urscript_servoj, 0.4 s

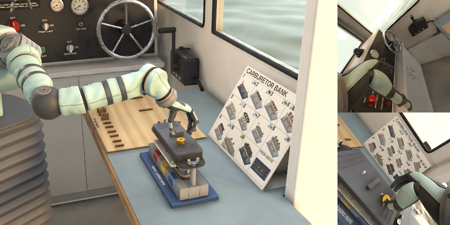R joints -41 65 55 88 98 -75 14, 209 -732 182, -3 -5 -100, 89 -46 -1, 36, tips 13 15 105, 18 64 106, 3 64 105. L joints 59 98 -28 112 118 -94 64, 440 369 383, 0 0 -100, -100 0 0, 81, tips 13 10 103, 18 -89 104, 3 -89 105. Torso joints 315. Base. Camera -817 -1516 786, 72 58 -39, 63 -78 0
servoj([-0.7219, 1.1380, 0.9668, 1.5308, 1.7026, -1.3152, 0.2524]) # right
rq_move(141) # right
set_thumb([0.013, 0.015, 0.105]) # right
set_index([0.018, 0.064, 0.106]) # right
set_middle([0.003, 0.064, 0.105]) # right
servoj([1.0308, 1.7187, -0.4809, 1.9610, 2.0665, -1.6374, 1.1147]) # left
rq_move(0) # left
set_thumb([0.013, 0.010, 0.103]) # left
set_index([0.018, -0.089, 0.104]) # left
set_middle([0.003, -0.089, 0.105]) # left
set_torso([0.315])
set_base([0.000, 0.000, 0.0000])

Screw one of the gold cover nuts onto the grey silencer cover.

servoj([-0.6438, 1.1559, 0.9948, 1.3283, 1.9785, -1.4545, -0.1446]) # right
rq_move(140) # right
set_base([0.000, 0.000, -0.0001])
